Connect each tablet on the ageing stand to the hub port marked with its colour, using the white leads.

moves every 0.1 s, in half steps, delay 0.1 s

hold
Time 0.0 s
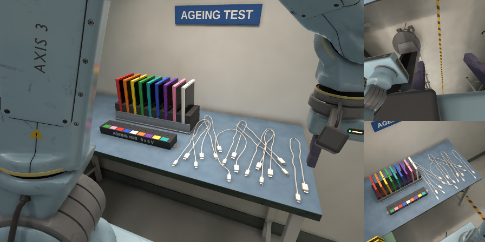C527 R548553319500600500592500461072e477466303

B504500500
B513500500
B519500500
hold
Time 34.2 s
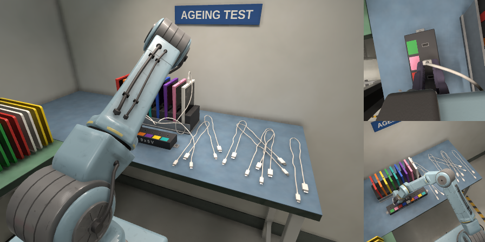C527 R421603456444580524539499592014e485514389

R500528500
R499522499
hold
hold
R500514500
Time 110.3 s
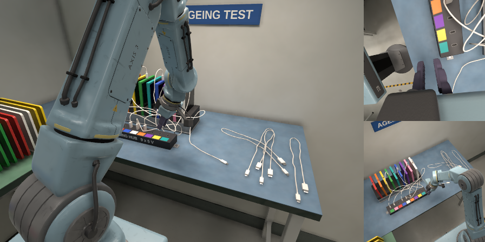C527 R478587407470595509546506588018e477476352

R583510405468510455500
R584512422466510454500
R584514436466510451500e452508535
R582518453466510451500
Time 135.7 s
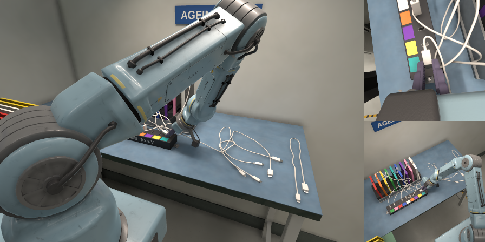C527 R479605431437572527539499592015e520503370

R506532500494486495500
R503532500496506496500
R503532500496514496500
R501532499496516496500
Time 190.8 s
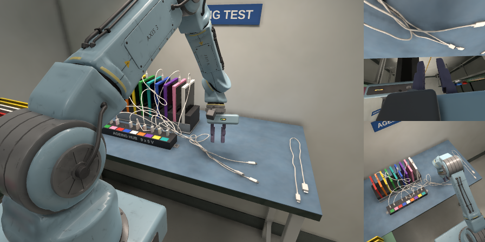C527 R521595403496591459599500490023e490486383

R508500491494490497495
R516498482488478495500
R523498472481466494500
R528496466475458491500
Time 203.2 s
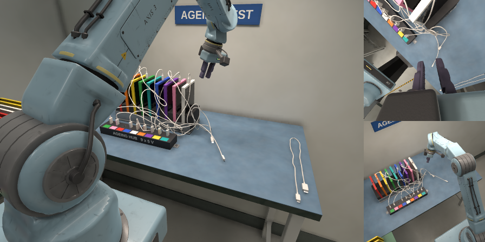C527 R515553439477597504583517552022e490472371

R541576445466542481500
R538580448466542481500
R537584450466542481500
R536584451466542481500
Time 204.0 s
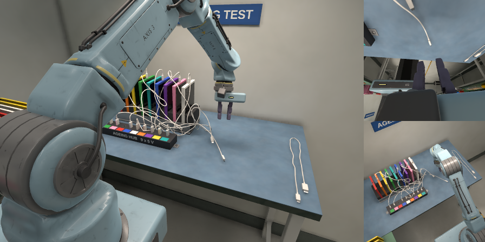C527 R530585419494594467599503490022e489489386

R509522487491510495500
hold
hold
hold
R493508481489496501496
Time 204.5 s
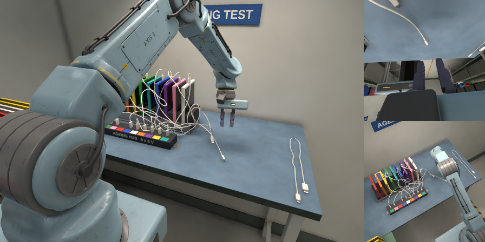C527 R532587417495593463599500485022e488492389

R488520460475490501500
R485536454462484501500
R488546460453480501500
R491554484448478501500
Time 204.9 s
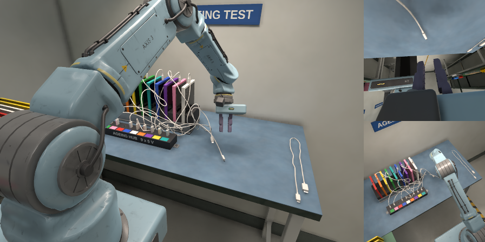C527 R529593409498583444600498494018e485501395

R496552510449478500500
R496544526459482501500
R499530528473488500500
R500516518486494501500
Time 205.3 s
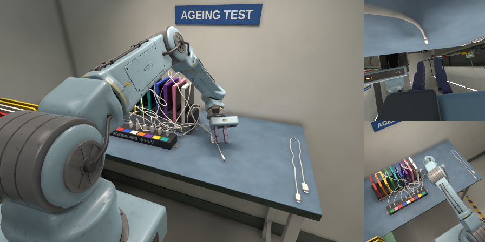C527 R528603411507561421600499509018e482525403

hold
hold
hold
R504512487500500500495
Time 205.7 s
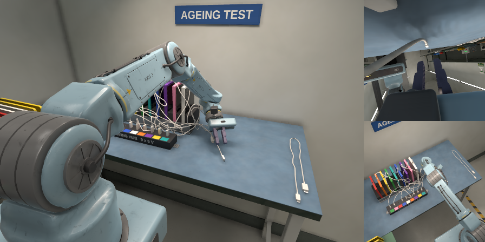C527 R528604413509557419599500510018e482528403

R506524473
R509536463500498500500
R508542464
R506538476
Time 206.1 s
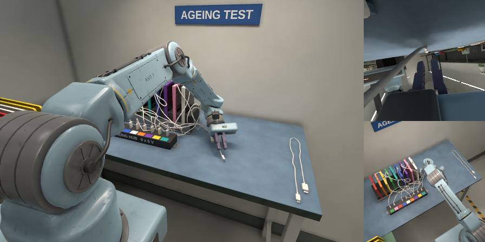C527 R530610407509557419599500511013e483528402

R502526491
R500512500
hold
R500504500500500500494
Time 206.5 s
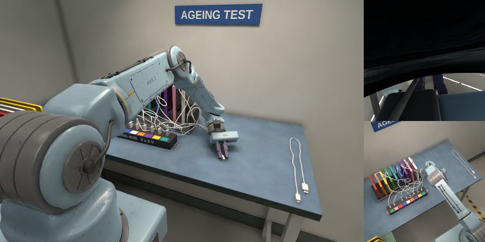C527 R530614405509557419599500511013e484530402

R500504500500500500487
hold
hold
hold
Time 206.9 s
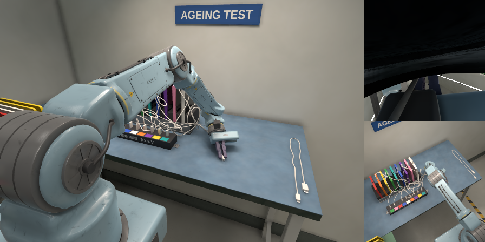C527 R530614405509557418599500511006e484531403

hold
hold
hold
R502488489
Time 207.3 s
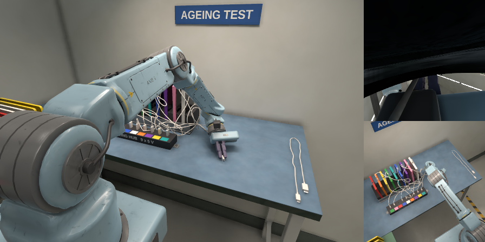C527 R530614405509557418599499511006e484531403

R506472473
R511458448
R515456430
R518464417
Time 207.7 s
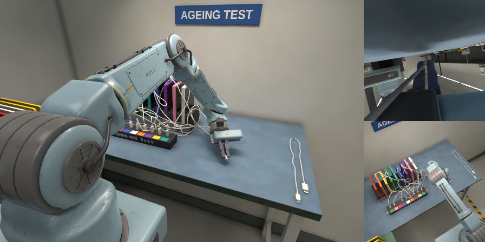C527 R532607395509557419599500511006e484519400

R518474411
R518480414
R516482425
R512486441
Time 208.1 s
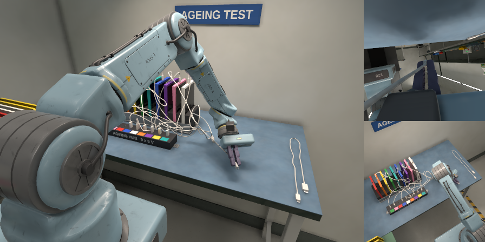C527 R536602377509557419599500511006e487508396

R509490454e504484493
R506494476
R501498493
hold
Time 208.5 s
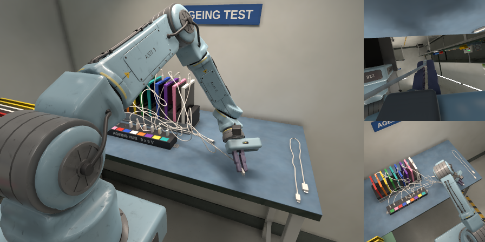C527 R537601370509557419599500511006e488506395

hold
hold
hold
hold
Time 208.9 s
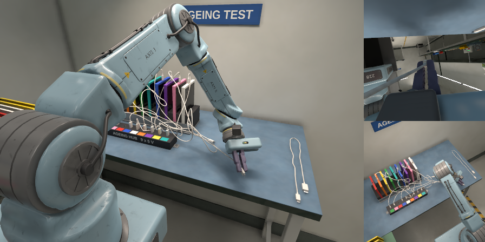C527 R537601370510557419599500511006e488506395

hold
hold
hold
hold
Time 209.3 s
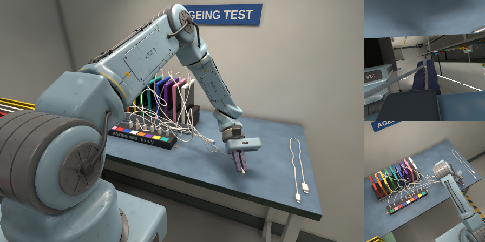C527 R537601370509557419599500511006e488506395

hold
hold
hold
hold
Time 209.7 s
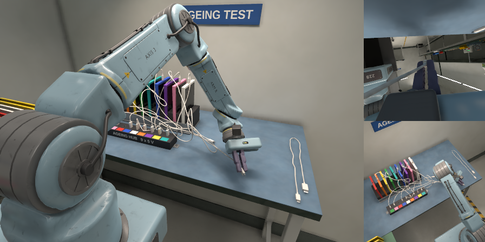C527 R537601370509557419599500511006e488506395

hold
R508496485
R517490469
R524484455
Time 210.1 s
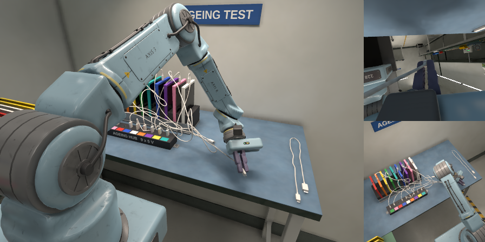C527 R539600367509557419599500511006e489505394

R530480446
R529478440
R529478440
R527480446
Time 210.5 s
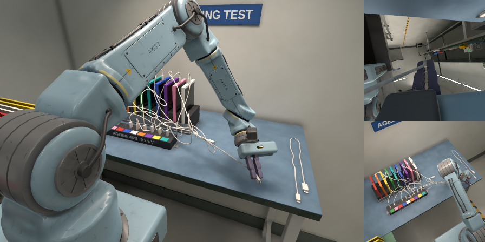C527 R545595355509557419599500511006e494500390

R526482450
R522486461
R515490471
R509494484
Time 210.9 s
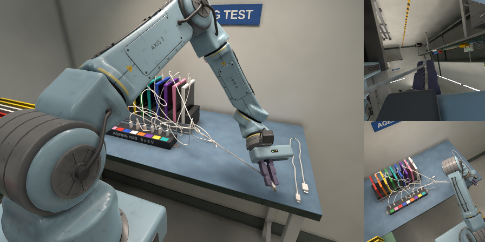C527 R550592347510557419599500511006e497497386

hold
hold
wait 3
R499500499
hold
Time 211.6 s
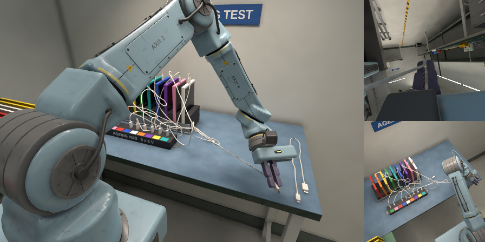C527 R550592346510557419599500511006e497497386

hold
hold
R502472491
R502442489503502500500
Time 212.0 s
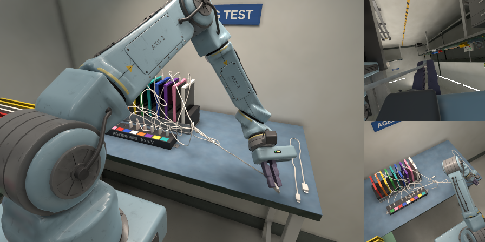C527 R550590345510557419599500511006e497495385

R487414499515504498500
R466402520528506496500
R442422550541510494500
R425450575549514493500
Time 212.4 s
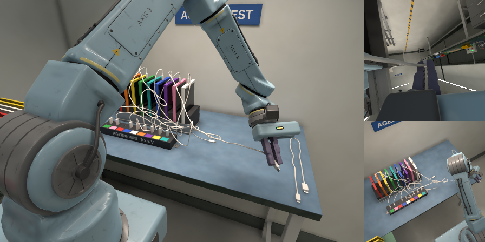C527 R543572350508572431600495506006e488473373

R418466588554514494500
R416466591556514494500
R416466591558514493500
R417466592558514493500
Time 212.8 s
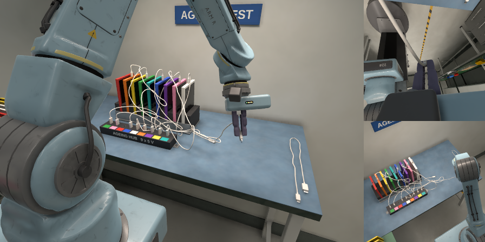C527 R526564369507593464599489493006e476456358

R415462595558514493500
R415462598555514493500
R415462604554514494500
R418462609554514494500
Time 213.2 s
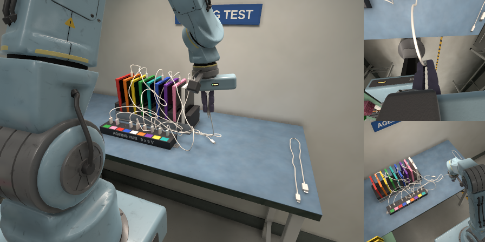C527 R507556389511599503597490479006e464446345

R418462615549512493500
R420464619545512495500
R426468622539510495500
R432472624534508495500
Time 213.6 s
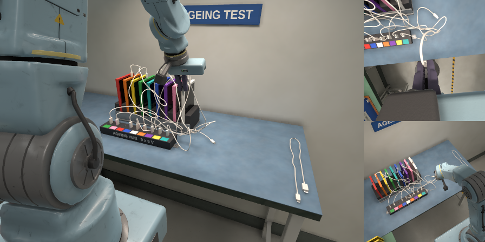C527 R490548414517592534594495467006e456445343

R435476627528506496500
R441480629522504496500e444528563
R446484632515504498500
R449488632510502498500
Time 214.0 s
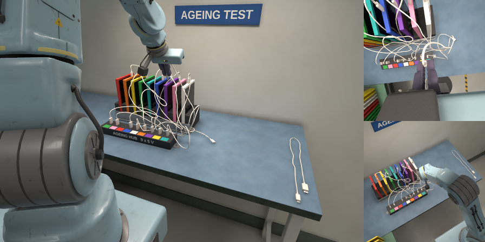C527 R477543442521585548593498463006e445450356

R455490631507500498500
R456490630506500500500
R455494631506502500500
R457504626
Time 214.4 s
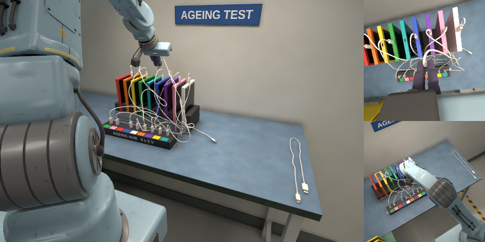C527 R467541470521583551593500462006e437463373

R469536601504500498500
R483568570
R494568540
R501548517
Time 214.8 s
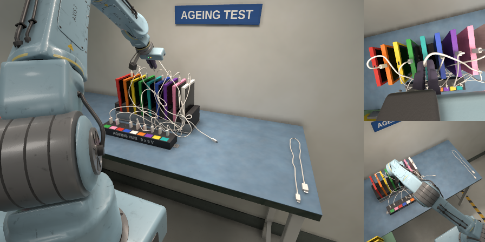C527 R462552487522582553592500462006e434478387

R503524503
hold
hold
hold
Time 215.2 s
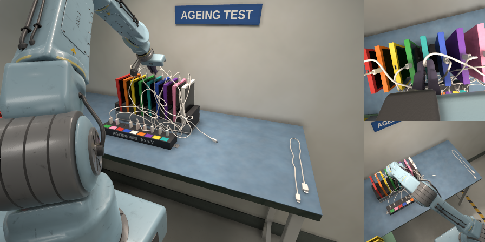C527 R462555487522582553592500462006e434479388

hold
R501500501
hold
hold
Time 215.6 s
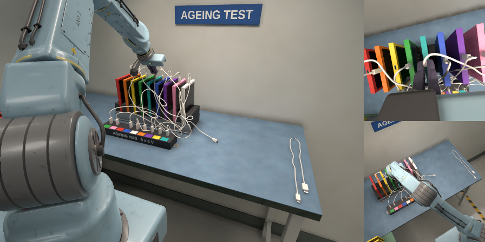C527 R462555487522582553592500462006e434480388

hold
hold
hold
hold
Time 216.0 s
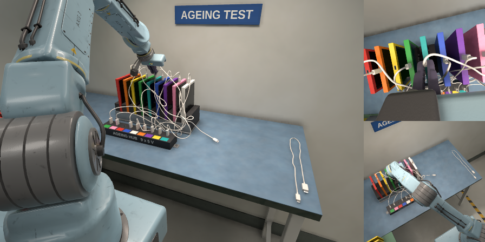C527 R462555487522582553592500462006e434480388

hold
hold
hold
R500502500
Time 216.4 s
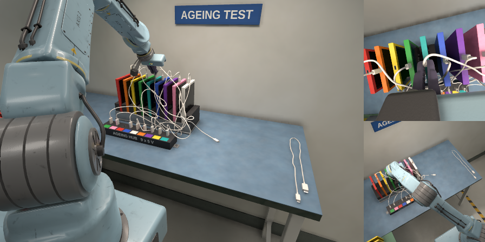C527 R462555487522582553592500462006e434480388

R499508499
R499516499
R499516499
R500512500501502501500
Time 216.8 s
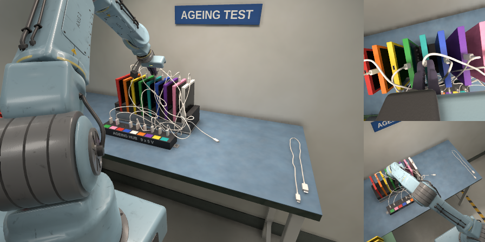C527 R462558487522582553592500462006e434480389

R500512500
R500512500
R500518500
R500524500497500500500
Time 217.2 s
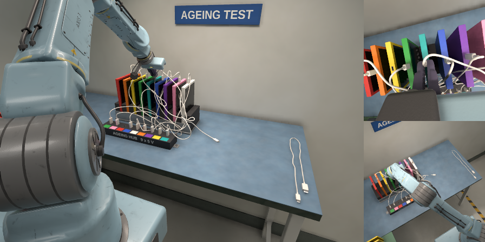C527 R462558487522581554592501461006e434481389

hold
hold
R500510500
R500498500
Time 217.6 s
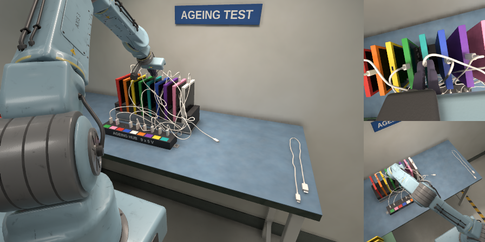C527 R462558487523581554592500461006e433481389

R499494499
R500494497
R500504497
R499514499
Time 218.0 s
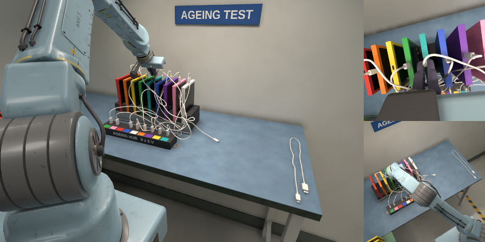C527 R462558487522582553592500461006e434480389

R500520500
R500520500
R500518500
R500514500
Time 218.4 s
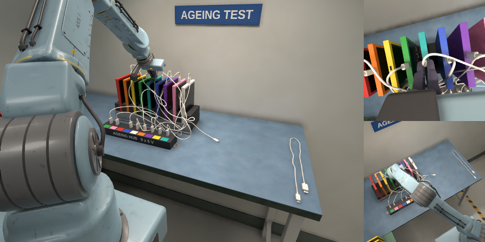C527 R462560487522581554592500461006e434481389

hold
hold
R500518500
R500522500
R500524500
hold
R500524500496500502500
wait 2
R500514500
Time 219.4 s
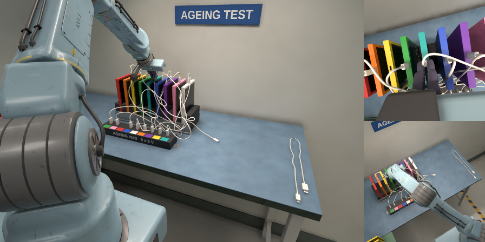C527 R462560487522581554592500461006e434481389

R500506500
R500502500
R500500500497500500510
R500498500499500501509
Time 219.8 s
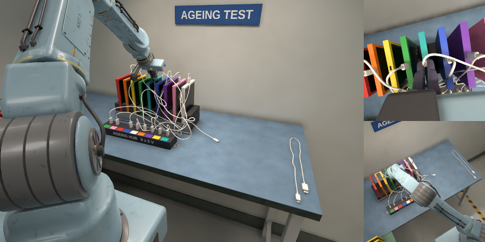C527 R462560487522582553592500461006e434481389

hold
R500498500500500500500
R497496497
R492476485
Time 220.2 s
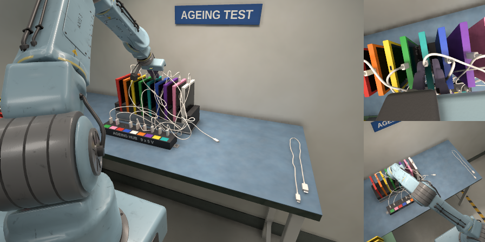C527 R462560487522582553592500461015e434481389

R487448470
R481422446
R485416424497496500503
R517444406490488499500
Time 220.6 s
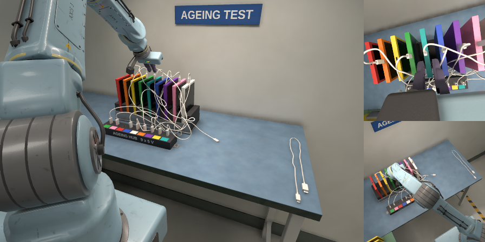C527 R459547478522582553592500462015e432467377

R552482397484478497500
R575506393481474497500
R579514391479472497500
R581522398479468497500
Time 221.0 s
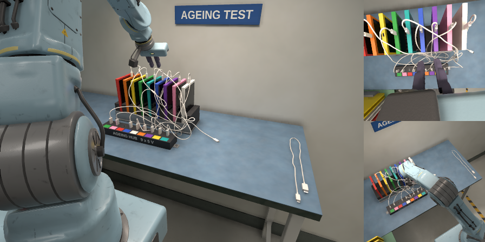C527 R470543456515587546597495477018e447455364

R584532406477466496500
R592546416474464496500
R592562430471462496500e577514507
R594576452471460496500e574534531
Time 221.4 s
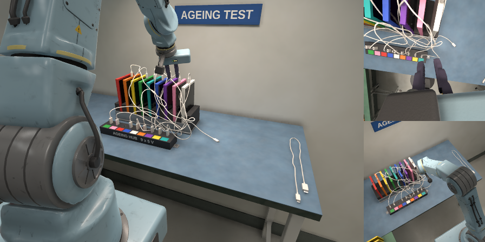C527 R489551436508594534599490504018e464454360

R593588471471458496500e578550548
R587594490473458494500e577566558
R585602501473458494500
R583602507473460494500
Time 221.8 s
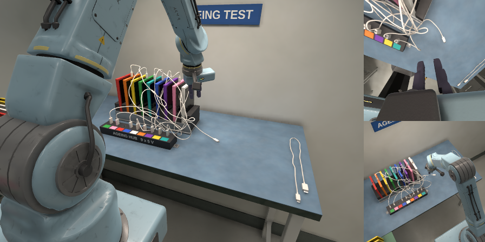C527 R508570431504599515593491537018e481467372

R581602511473460494500
R576594511476464494500
R566588511480470495500
R543574506487478496500
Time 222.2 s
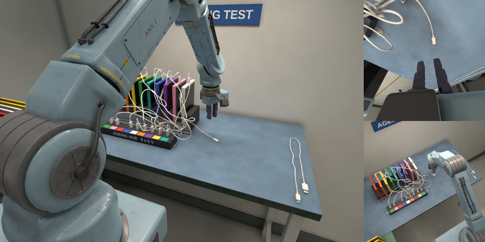C527 R525591433506600497578498562018e493488384

R521560503493488496500
R507530501
R501510501
hold
